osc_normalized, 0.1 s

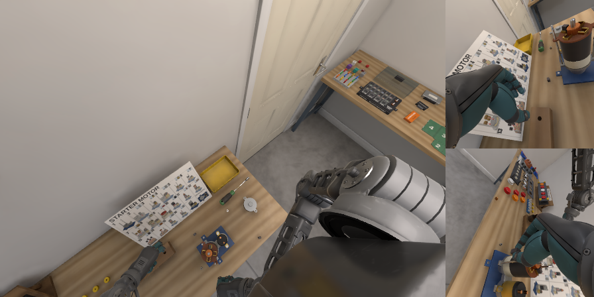R 76 75 214, 26 -12 -96, 42 91 0, 0, tips 15 35 124, 17 55 125, 7 45 63, -10 43 56. L 341 210 173, 0 -1 -100, -34 94 -1, 38, tips 15 -20 124, 23 -73 125, 6 -73 125, -10 -40 66. Base. Camera 200 -46 1027, 28 -32 -90, -75 -66 0

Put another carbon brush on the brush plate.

[0.028, 0.001, 0.058, 0.009, 0.009, 0.111, 1.00, 0.000, 0.000, 0.000, 0.000, 0.000, 0.000, 0.000, 0.000, 0.000, 0.000, 0.000, 0.000, 0.000, 0.000, 0.000, 0.000, 0.000, 0.000, 0.21, 0.000, 0.000, 0.000, 0.000, 0.000, 0.000, 0.000, 0.000, 0.000, 0.000, 0.000, 0.000, 0.000, 0.000, 0.000]
